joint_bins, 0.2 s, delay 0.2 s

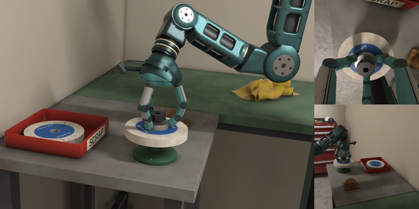R joints -8 -3 121 30 -90 137, 381 96 92, 0 0 -100, -53 -85 0, 47, tips 0 -34 151, 27 16 151, -27 15 151. Torso joints 791. Base. Camera 365 1029 434, 2 -95 -31, -100 -4 6

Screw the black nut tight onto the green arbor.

128 129 130 128 126 129 55 128 128 128 128 128 128 128 128 128 128 128 128 128
